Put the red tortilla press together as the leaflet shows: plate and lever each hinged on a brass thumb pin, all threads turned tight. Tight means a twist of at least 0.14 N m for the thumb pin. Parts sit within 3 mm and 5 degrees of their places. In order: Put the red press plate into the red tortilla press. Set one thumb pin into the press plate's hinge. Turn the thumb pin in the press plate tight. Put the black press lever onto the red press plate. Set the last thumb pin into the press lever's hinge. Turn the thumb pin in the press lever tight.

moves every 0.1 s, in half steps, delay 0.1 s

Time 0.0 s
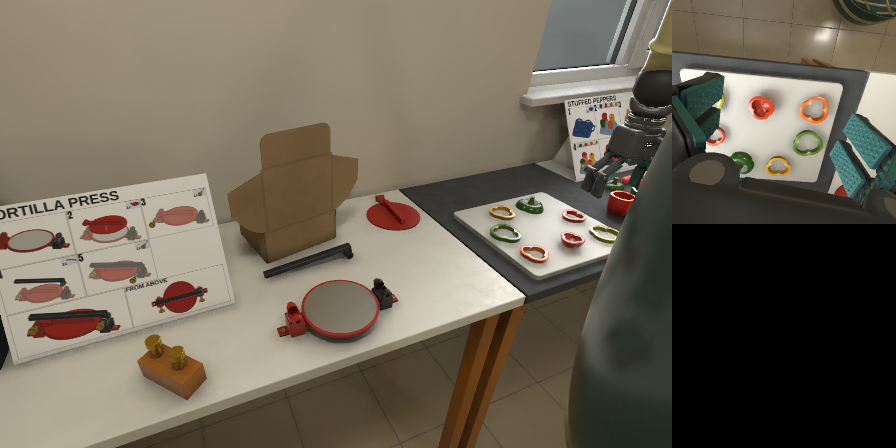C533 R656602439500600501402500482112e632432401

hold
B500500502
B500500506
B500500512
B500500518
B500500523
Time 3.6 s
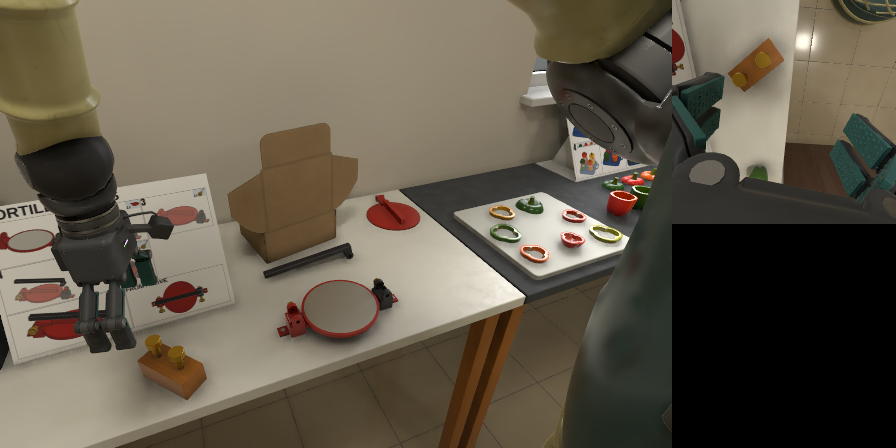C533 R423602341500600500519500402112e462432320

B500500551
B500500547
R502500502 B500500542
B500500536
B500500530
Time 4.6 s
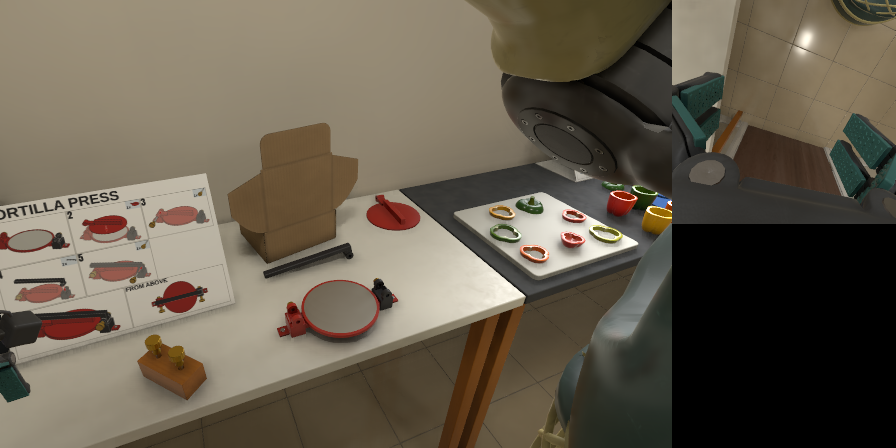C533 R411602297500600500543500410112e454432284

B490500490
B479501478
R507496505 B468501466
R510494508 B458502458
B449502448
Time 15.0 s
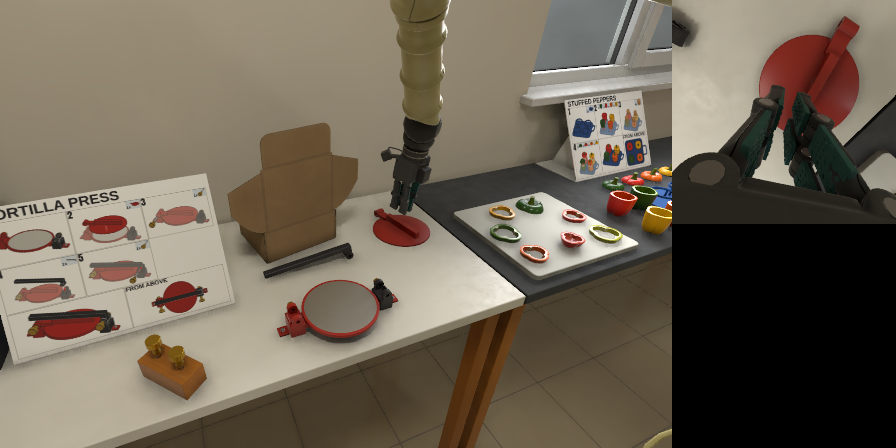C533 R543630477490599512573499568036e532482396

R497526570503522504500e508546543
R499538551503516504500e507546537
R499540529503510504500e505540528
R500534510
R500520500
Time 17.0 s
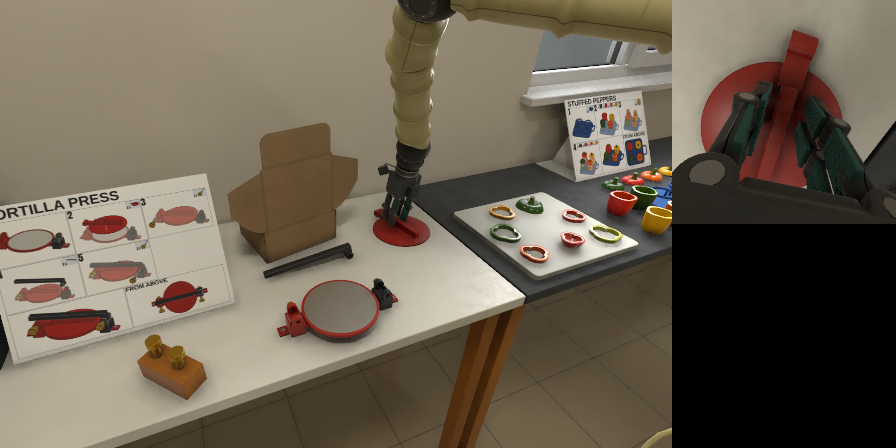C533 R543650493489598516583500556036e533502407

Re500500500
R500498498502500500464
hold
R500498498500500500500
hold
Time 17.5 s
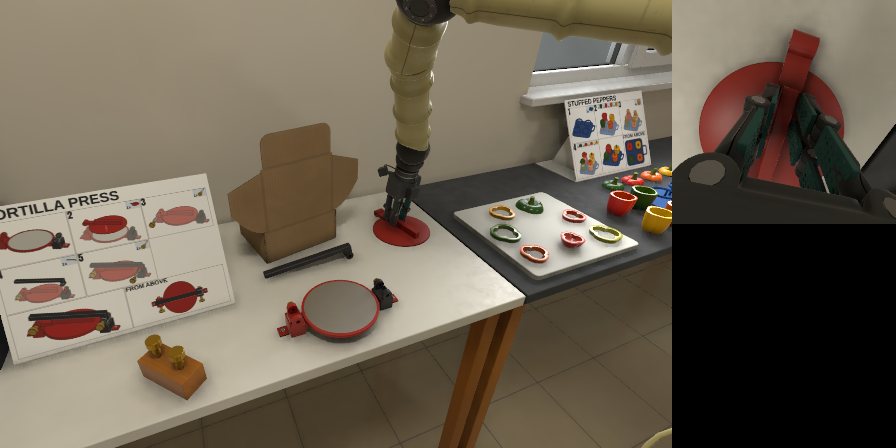C533 R543650493490598516583499556015e533502407

hold
hold
hold
hold
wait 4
R500478498
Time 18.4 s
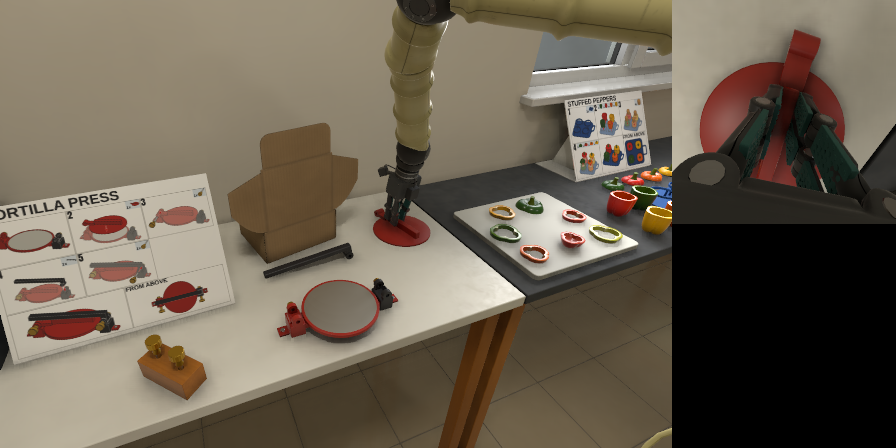C533 R543650493489598516583500556016e533502407

R499458494500498500500
R495438474498492498500
R492426449498484498500e490436457
R485432419499472496500e485434440
R478450392497464496500e483440430
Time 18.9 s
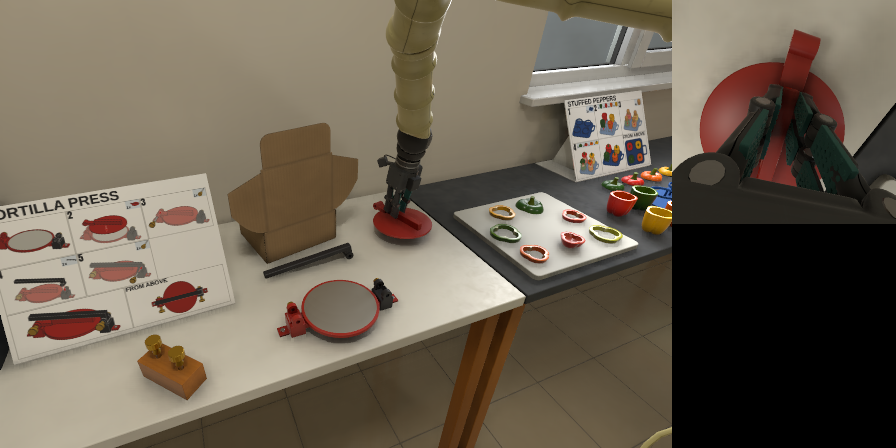C533 R541637486488598515577500563016e531487398

R475460379497460496500e484446426
R473464379497458496500e488448425
R469466382495456497500e487454419
R466472384495456497500e489462421
R458476386498456498500e491466418
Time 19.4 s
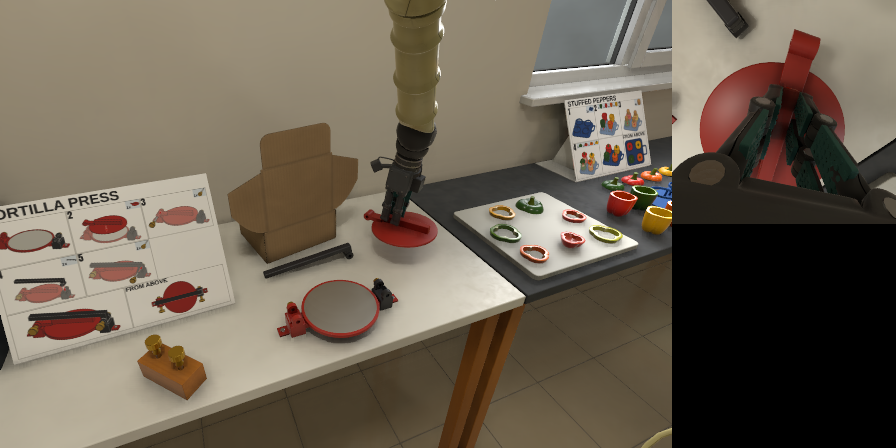C533 R534628454486599508547499588016e528473377

R450482387498456498500e490476416
R441486393498456498500e491484418
R436492396498456500500e493488422
R428498402498456502500e494496426
R421502405498456502500e493504430
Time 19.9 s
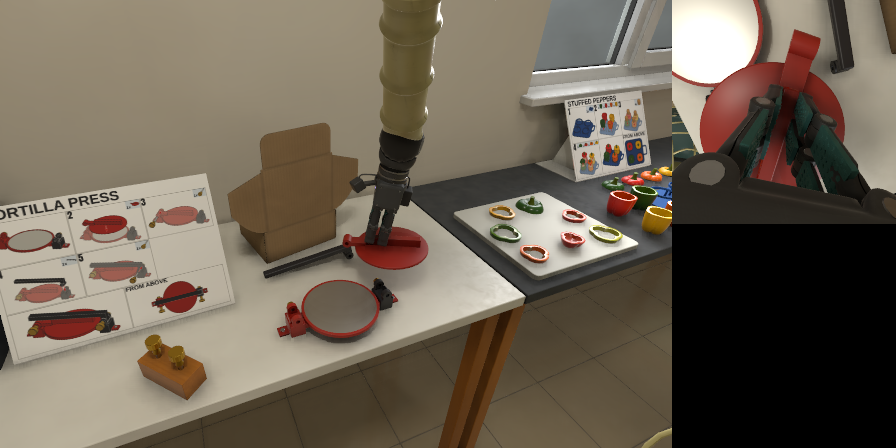C533 R518625425484599501507500600016e525469355

R417504406498456502500e493508432
R418508410498458502500e494512438
R426516418498462502500e495518450
R439520434500468502500e493522463
R464526460500480502500e491528485
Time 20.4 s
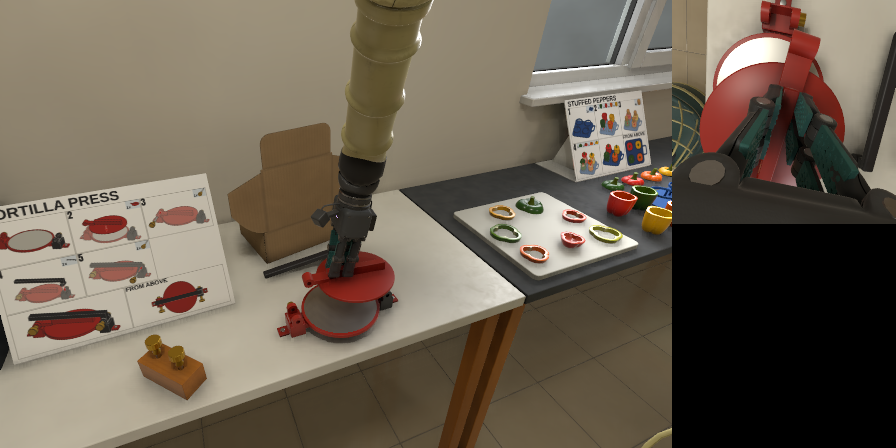C533 R498628403483598494471501596016e524472341

R487528484e492526501
R499518496e495518505
R502502502
hold
hold
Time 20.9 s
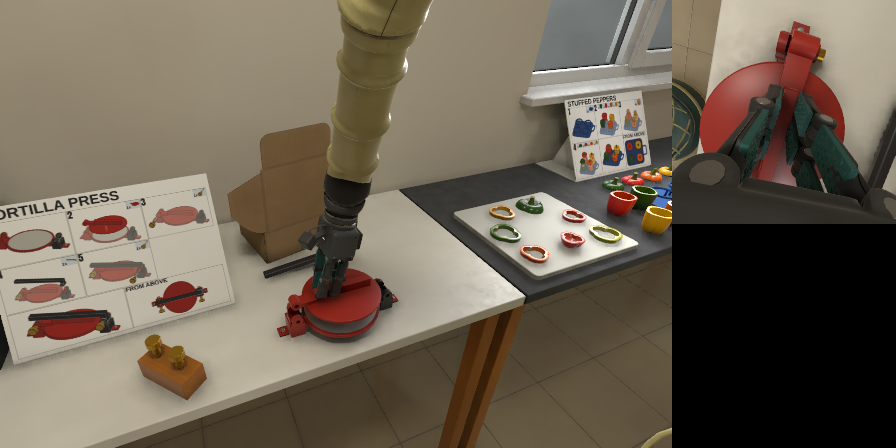C533 R493635398482598492463500593016e522477339

hold
R498498498
R497500494
R499502494
R499502496
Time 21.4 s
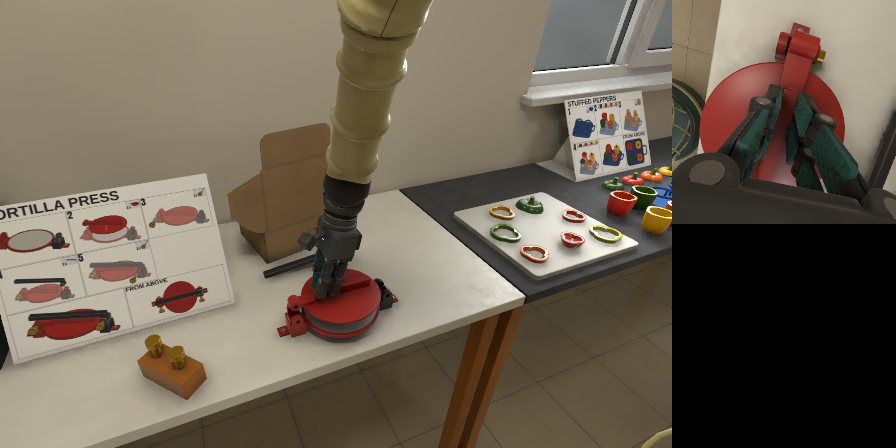C533 R493635397482598493463500593016e522477339

R500504500
R502506500
R502506500
R502506500
R504506499
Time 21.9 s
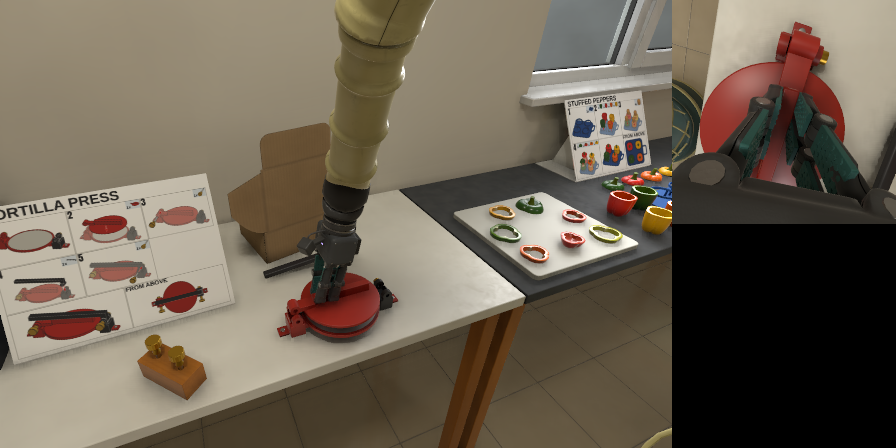C533 R492638397482598493463500593016e522479340

R504506499
R502506500
R500504498
R500504498e497510494
R502504498e497512494
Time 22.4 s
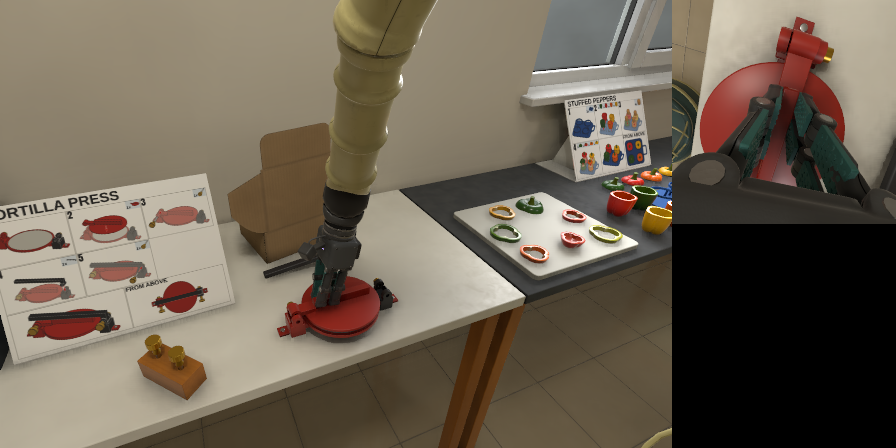C533 R492641397482598493463500593016e521482341

R502506498
R502504500
R502500500
R502500500
hold
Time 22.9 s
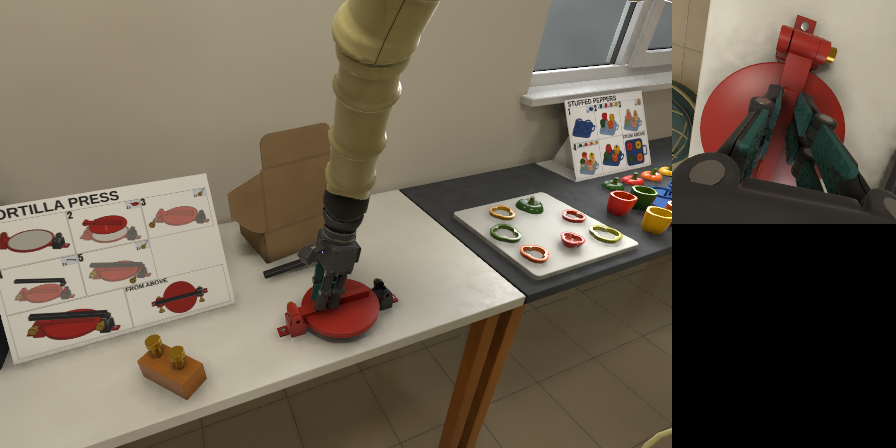C533 R493642397482598493463500593016e520483341

hold
R500496500
hold
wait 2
R502500498500500500520
hold
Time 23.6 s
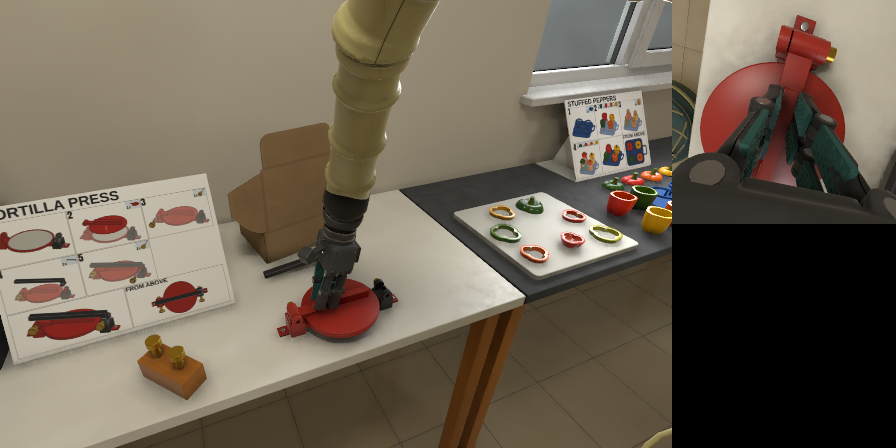C533 R492642397482598493463500593016e520483341

hold
hold
R500498500
R500488500
R500472500
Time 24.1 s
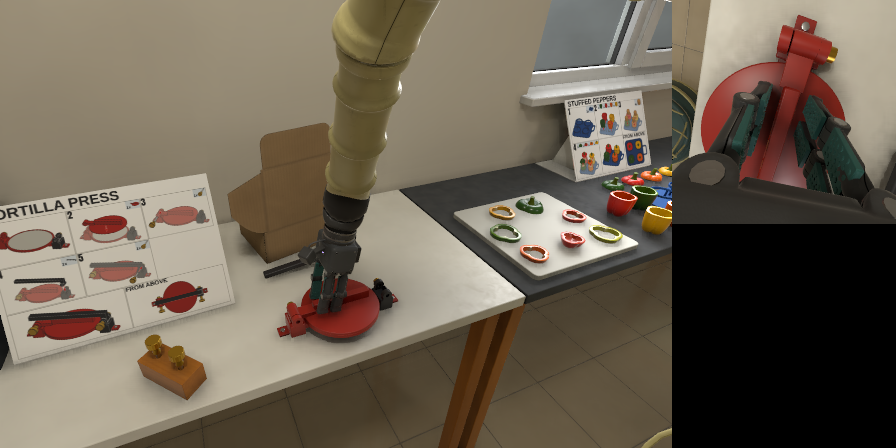C533 R493642397482598493463500593036e521482341

R493448495e510466480
R481430487500502498500e515454462
R458434471501504496500e516460456
R431452456501508494500e515466471
R410470446502510491500e510482476
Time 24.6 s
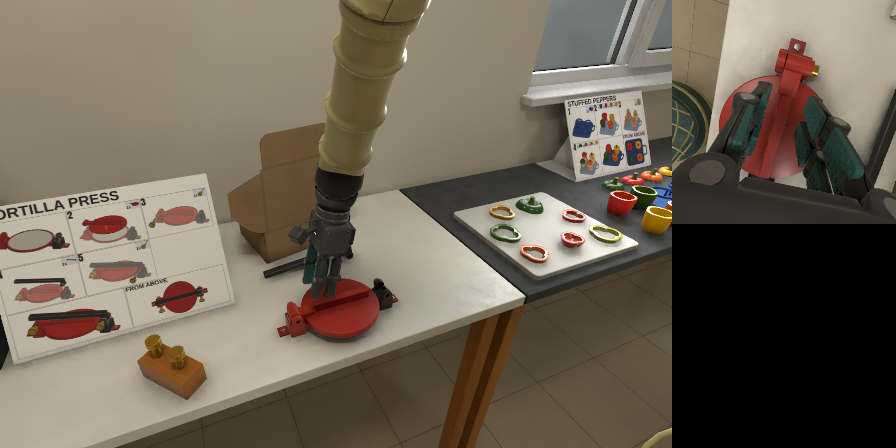C533 R488629394483598493465500594036e524473334

R399480440502512489500e503498475
R396482436502512489500e498508480
R396482436502512491500e496518476
R396482436503512493500e494524481
R396484436503512493500e491532487
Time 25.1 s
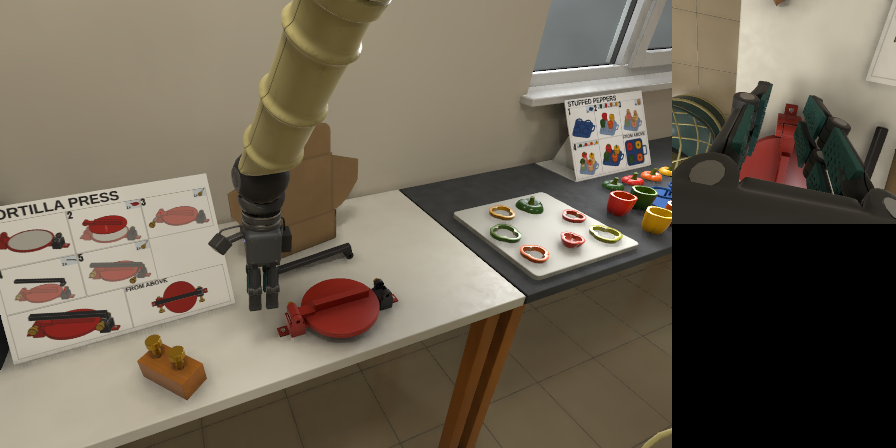C533 R458622376492600497476501597036e524475326

R397482438502514491500e490542488
R399484438502514491500
R413498447501510496500
R437518459502508498500
R463532478
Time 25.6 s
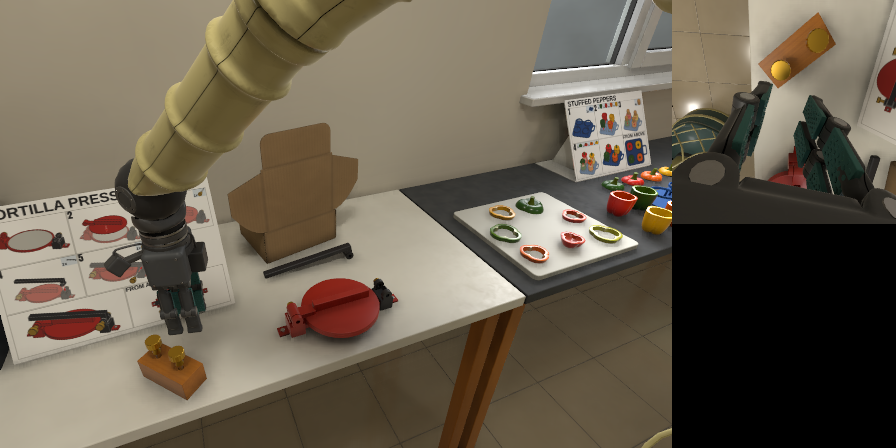C533 R434619361499600500486500599036e521488322

R484538493
R498528498
hold
hold
R502498500500500500500
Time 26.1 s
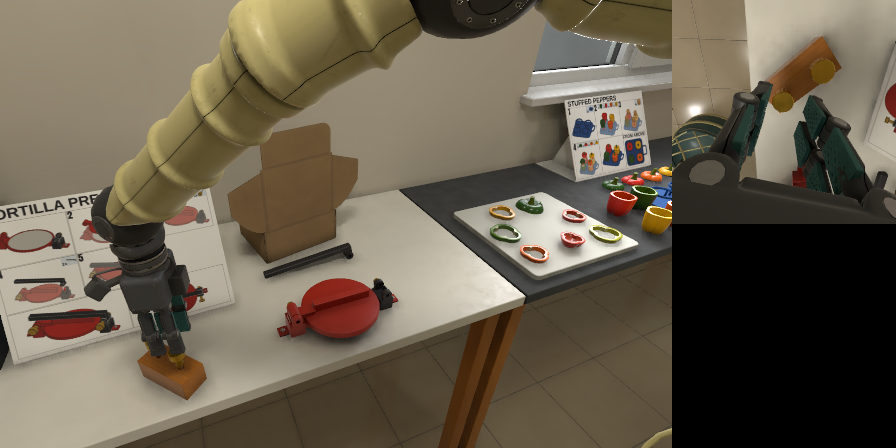C533 R429626357500600500488500599036e520497322

hold
hold
R500512500
R500526500
R500534500
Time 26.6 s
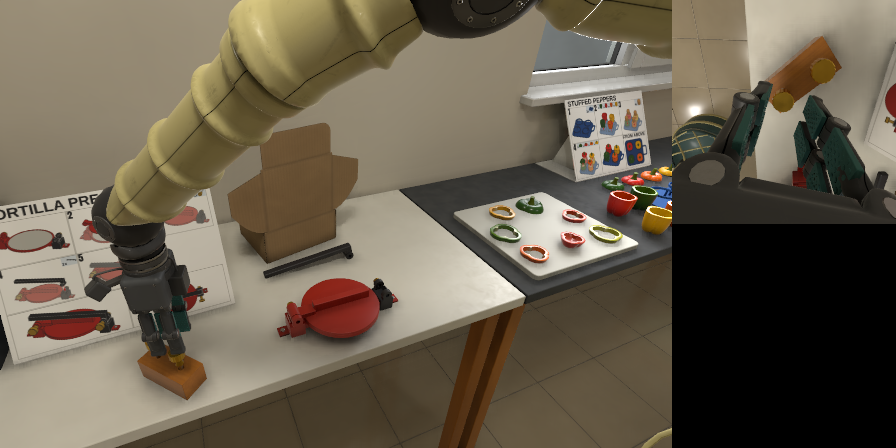C533 R429627357500600500488500599036e519499323

R498536500
R500526498
hold
hold
R502498500500500500477
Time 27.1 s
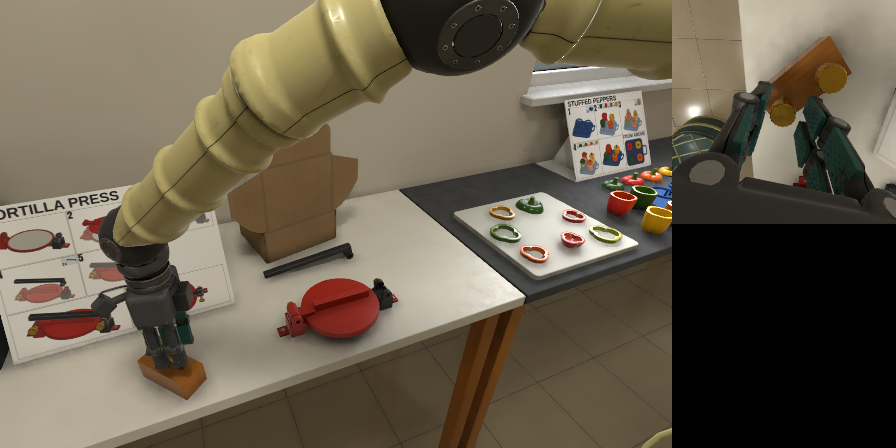C533 R428634357500600500488500599036e519503324

hold
hold
R500500500
hold
hold
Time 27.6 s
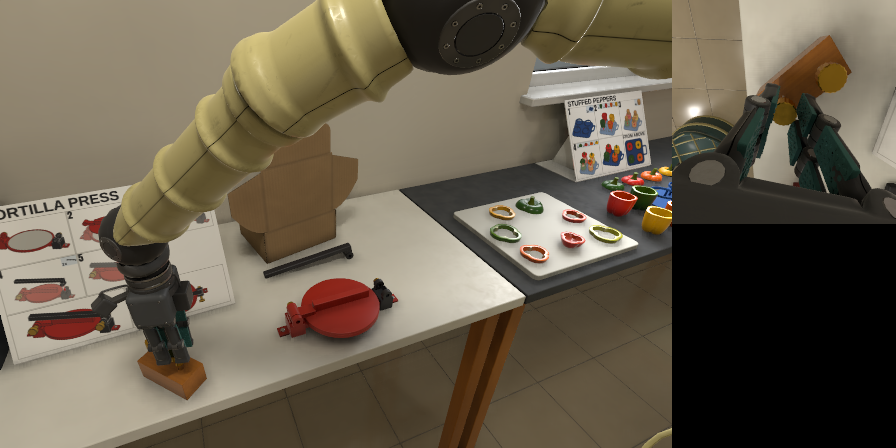C533 R429634357500600500488500599021e519503324

hold
hold
R500502500
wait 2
R500484500
R500462500
R500428500
R502406500502496500500
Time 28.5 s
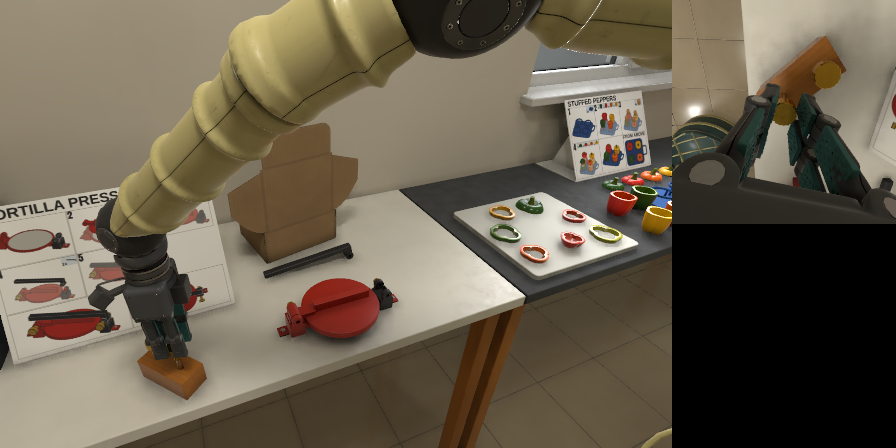C533 R429628358500600500488500599021e519500323

R508416500506480501500
R516444499511462502500e517438481
R524478499517444503500e513438504
R529502501523430502500e512442520
R533512500526426497500e510460510
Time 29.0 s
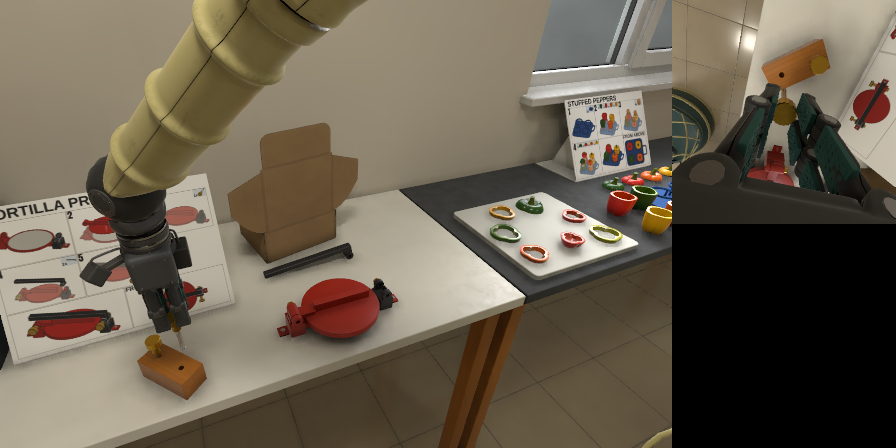C533 R433614358496599510455489589021e523482320

R533512500528426495500e511470494
R532512498529426492500e510482476
R534514498528426489500e509488472
R533514500530428486500e509492470
R533514500532430484500e507494474
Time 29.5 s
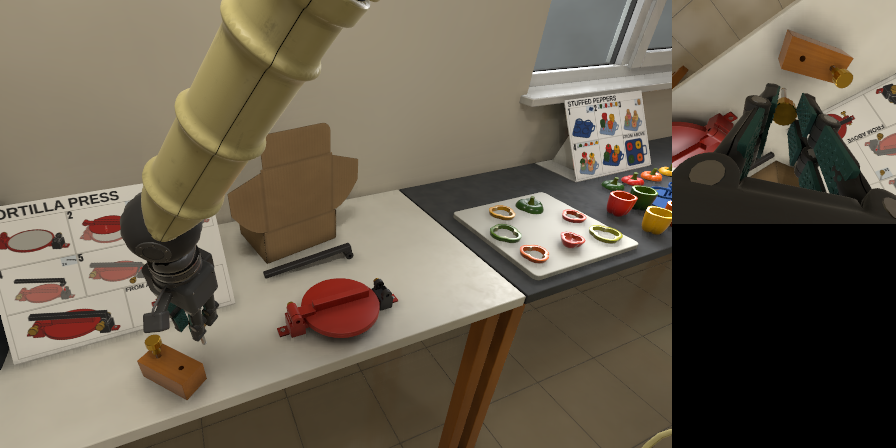C533 R442618358487594532406478526021e526474317

R533514500535430479500e506496480
R532514498536432477500e505500483
R533512500536434473500e503502485
R533512500537436471500e502504489
R533514500539438468500e498506500
